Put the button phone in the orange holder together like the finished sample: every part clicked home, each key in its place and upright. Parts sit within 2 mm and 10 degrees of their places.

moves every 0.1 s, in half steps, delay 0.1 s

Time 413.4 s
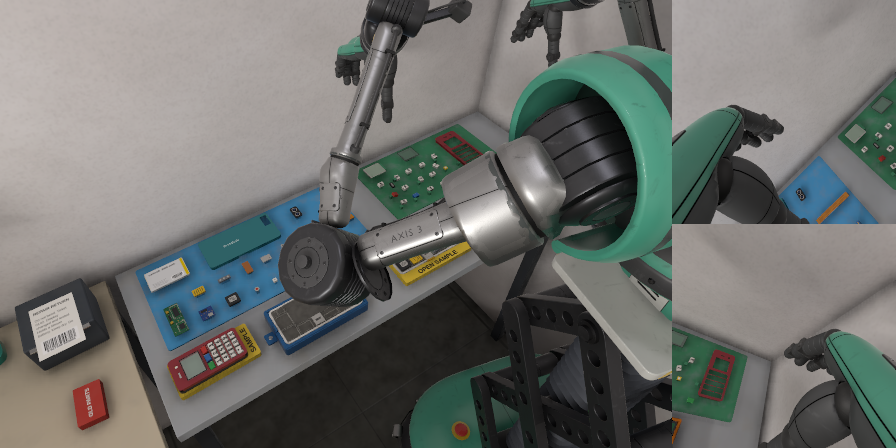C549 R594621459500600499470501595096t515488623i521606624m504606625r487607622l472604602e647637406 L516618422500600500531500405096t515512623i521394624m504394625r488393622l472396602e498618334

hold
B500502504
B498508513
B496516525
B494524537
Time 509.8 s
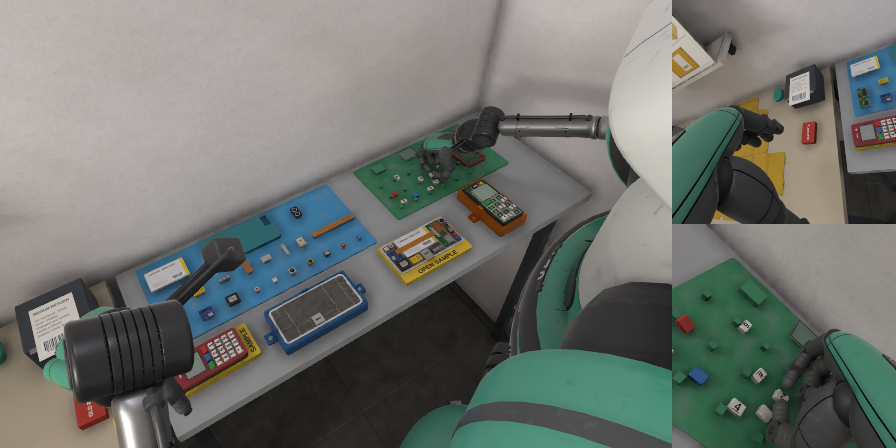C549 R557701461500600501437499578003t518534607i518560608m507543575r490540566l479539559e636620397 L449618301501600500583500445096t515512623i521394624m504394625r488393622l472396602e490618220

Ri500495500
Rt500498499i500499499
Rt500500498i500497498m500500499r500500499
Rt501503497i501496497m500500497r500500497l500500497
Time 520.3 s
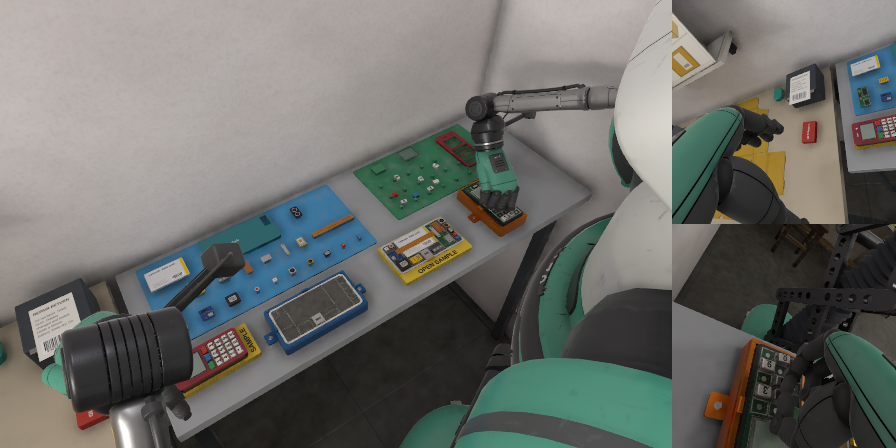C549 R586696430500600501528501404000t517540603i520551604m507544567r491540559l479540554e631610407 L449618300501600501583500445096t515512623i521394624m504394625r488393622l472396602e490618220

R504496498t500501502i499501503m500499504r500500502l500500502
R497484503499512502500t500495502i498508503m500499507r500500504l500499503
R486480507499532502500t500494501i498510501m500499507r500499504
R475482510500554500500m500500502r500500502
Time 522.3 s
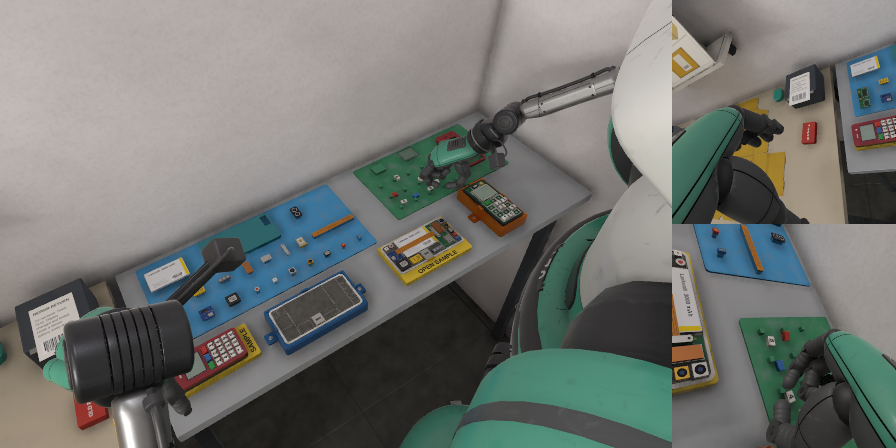C549 R558693443500600500404500527004t517534606i518561607m506544574r490540566l478539559e640592409 L449618301500600500583500445096t515512623i521394624m504394625r488393622l472396602e490618220

R481504510502542501500e521580455
R482502514503542500500e514588448
R480504514503546500500
R475508513500554500500
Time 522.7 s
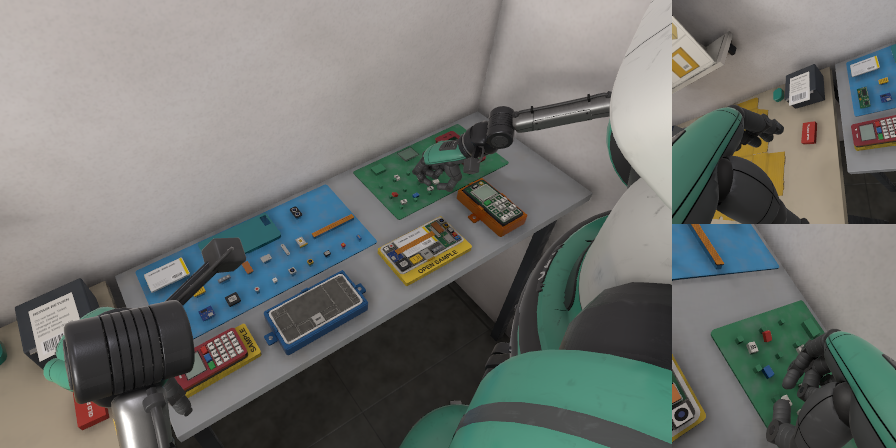C549 R554694444500600500415500553004t517534606i518561607m506544574r490540566l478539559e643607401 L449618301501600500583500445096t515512623i521394624m504394625r488393622l472396602e490618220

R472512513500558500500
R477518511501548498500
R483520507501532498500
hold
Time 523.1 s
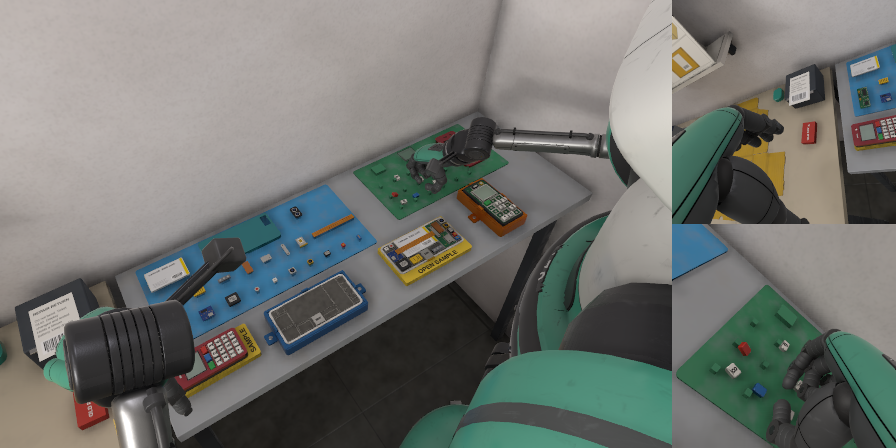C549 R549697447500600500442500581004t517534606i518561607m506544574r490540566l478539559e637626390 L449618301501600500583500445096t515512623i521394624m504394625r488393622l472396602e490618220

R497504500502504501500
R500500500
R501500498
R500502497
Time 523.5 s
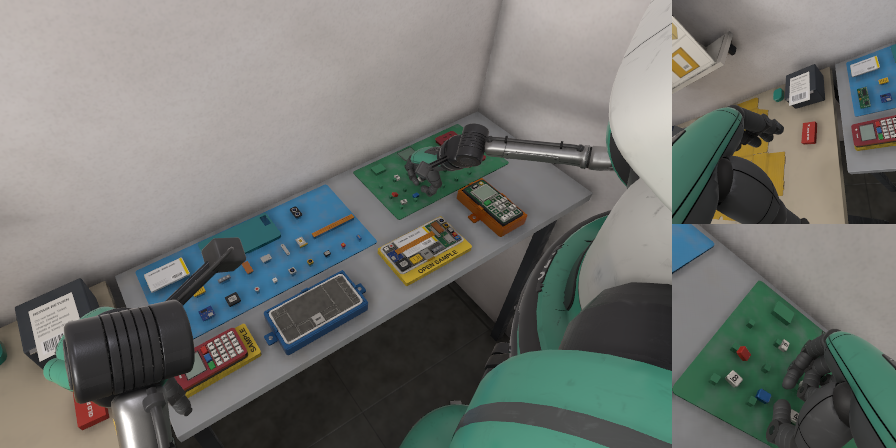C549 R548699447500600500448499585004t517534606i518561607m506544574r490540566l478539559e634630388 L449618301500600500583500445096t515512623i521394624m504394625r488393622l472396602e490618220

R492512493498498499500
R488522489
R492520493
R497514497t500503500i500497500
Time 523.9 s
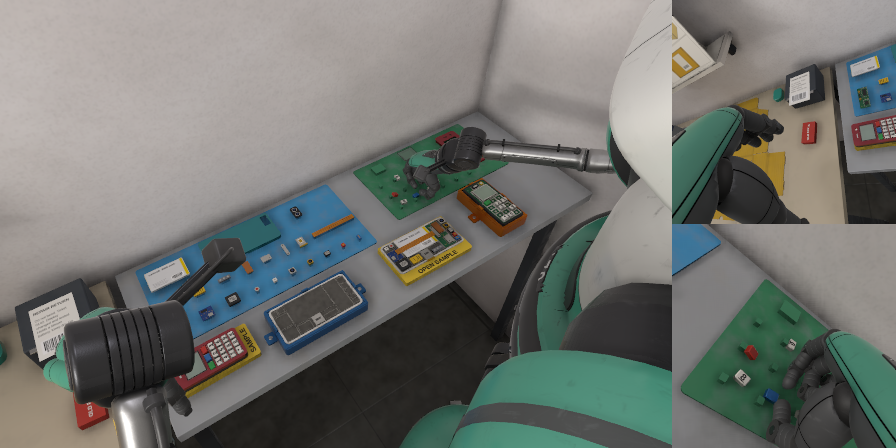C549 R547701446500600500447500585004t517534606i518561607m506544574r490540566l478539559e633631387 L449618301501600500583500445096t515512623i521394624m504394625r488393622l472396602e490618220

R500506500t500505500i500495500
Rt500504500
Ri501495500
Rt500498499i500499499
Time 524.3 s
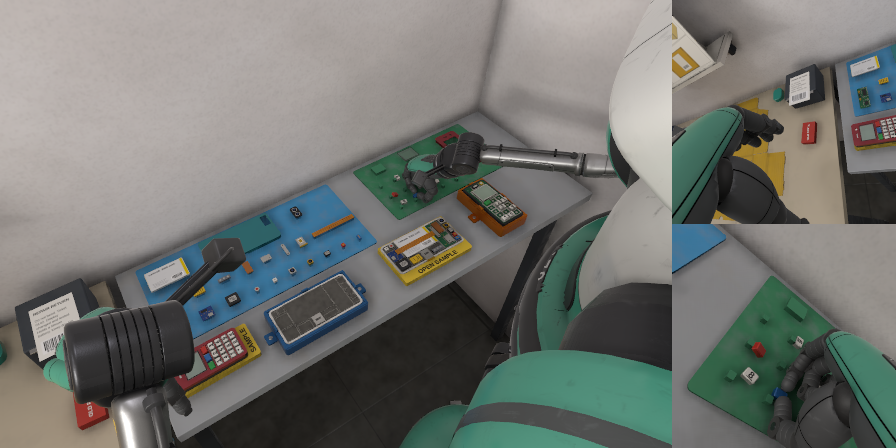C549 R546703446500600500447500585000t517537607i518558608m506544574r490540566l478539559e632632387 L449618301501600500583500445096t515512623i521394624m504394625r488393622l472396602e490618220

Rt501501498i501497498m500500498r500500498l501500499
Rm500500497r500500497l501500497
Rt501504498i501496498
Rm500500497r500500497
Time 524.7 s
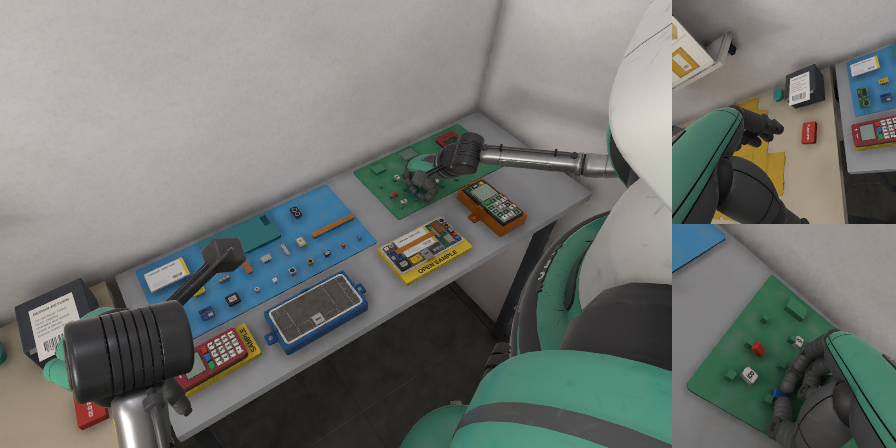C549 R546703446500600500447500585000t518536606i519556607m506544572r491540564l479539558e632632387 L449618301501600500583500445096t515512623i521394624m504394625r488393622l472396602e490618220

Ri500497499m500500497r500500497l501500498
R500498500t500502500i500498500m500500497l501501498
R500488500t499500502i499500502m500500505r499500504l500500504
R500484500t499502502i500498502
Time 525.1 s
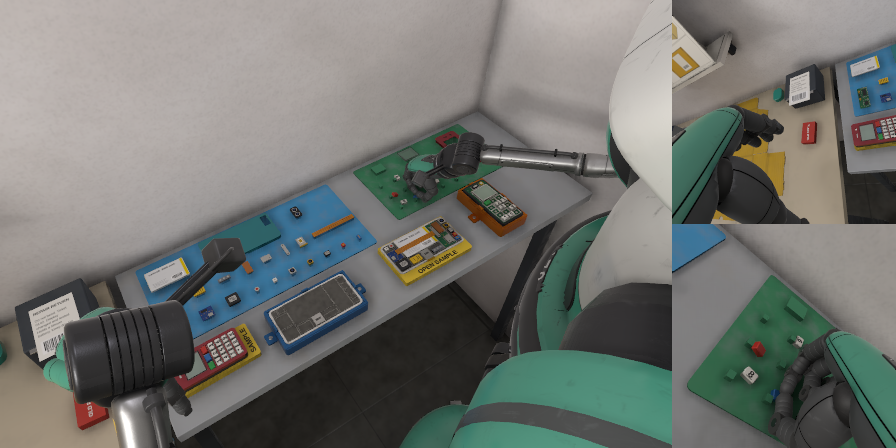C549 R546703446500600500447500585000t518539605i519552606m506544568r491540561l480540555e632631387 L449618301501600500583500445096t515512623i521394624m504394625r488393622l472396602e490618220

Rt499503501
Rt500502500i500500501l500500501
Rt500503498i500497498m500500499l500500499
R500496500i500497498m500500499
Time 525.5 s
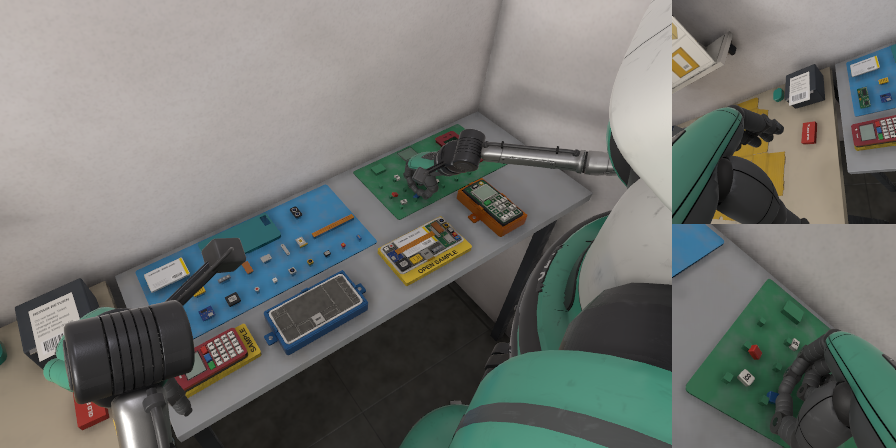C549 R546701446500600500447500585000t517540607i519553609m506543574r490540566l479539560e633631387 L449618301501600500583500445096t515512623i521394624m504394625r488393622l472396602e490618220

R500488500t500500499i500500499
R504480501t500496500i499504500m500500501l500500501
R510474506t501490502i499510500
R512476508t500491501
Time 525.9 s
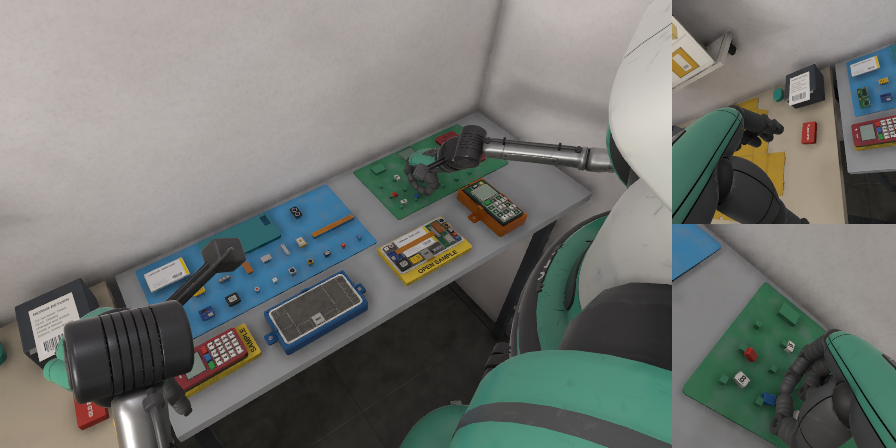C549 R547697446500600500447500585000t517537606i519556608m506543574r490540566l478539560e634629388 L449618301501600500583500445096t515512623i521394624m504394625r488393622l472396602e490618220

Rt500494500
hold
Rl501500500
hold
R495498496500506500500t500501500i500499500
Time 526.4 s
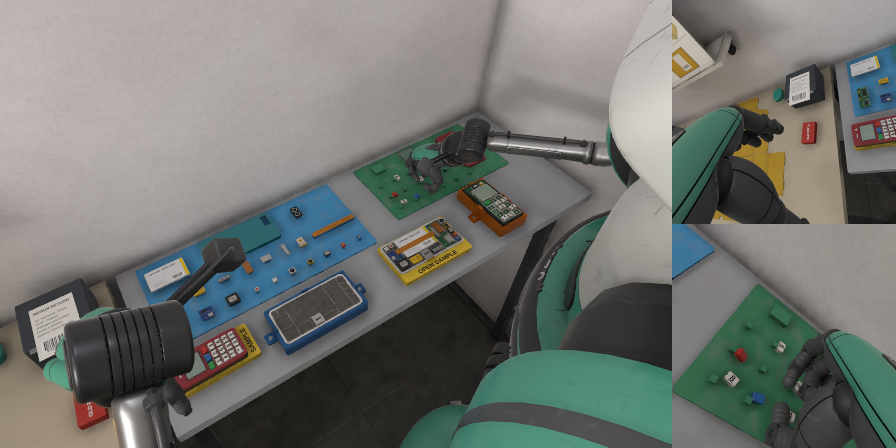C549 R548696447500600500447500585007t517531606i518562608m506543574r490540566l479539560e635628388 L449618301501600500583500445096t515512623i521394624m504394625r488393622l472396602e490618220

R488494489500518500500t500503499i500497499m500500499r500500499l500500499
R478496483500530500500t500501500i500499500m500501500r501500500
R472504478500538500500t500503499i500497499m500500499r500500499
R472512478501538498500t500500501i500501500m500500501r500500501l500500501
